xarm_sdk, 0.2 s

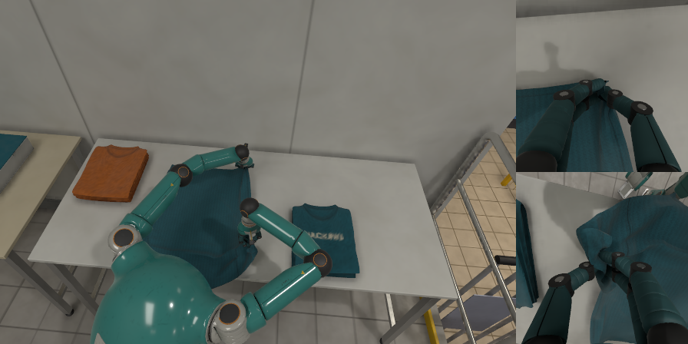R 414 -67 123, 0 -1 -100, -70 71 -1, 0, tips 0 -9 146, 12 4 146, -12 5 148. L 792 220 67, 44 20 -88, 38 -92 -2, 0, tips 0 5 146, 12 -4 147, -12 -8 146. Base. Camera -170 -452 1332, 57 35 -74, 56 -83 4
right.set_servo_cartesian([414.4, -67.0, 123.0, -179.6, -0.6, -135.5])
right.set_gripper_position(0)
right.move_thumb(0.0, -8.6, 146.2)
right.move_index(11.5, 3.5, 146.2)
right.move_middle(-11.5, 4.6, 147.5)
left.set_servo_cartesian([791.9, 220.3, 66.6, -178.4, -28.7, 21.7])
left.set_gripper_position(0)
left.move_thumb(0.0, 5.1, 145.6)
left.move_index(11.5, -4.3, 147.4)
left.move_middle(-11.5, -7.6, 146.2)
base.move(0.0, 0.0, 0.0)

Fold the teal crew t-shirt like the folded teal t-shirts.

right.set_servo_cartesian([403.4, -48.5, 140.8, -179.6, -0.7, -137.9])
right.move_thumb(0.0, 23.2, 125.6)
right.move_index(11.5, -18.5, 133.6)
right.move_middle(-11.5, -21.9, 132.0)
left.set_servo_cartesian([787.8, 226.7, 74.5, -179.4, -28.5, 22.7])
left.move_thumb(0.0, -24.9, 125.6)
left.move_index(11.5, 21.7, 132.4)
left.move_middle(-11.5, 15.3, 134.3)
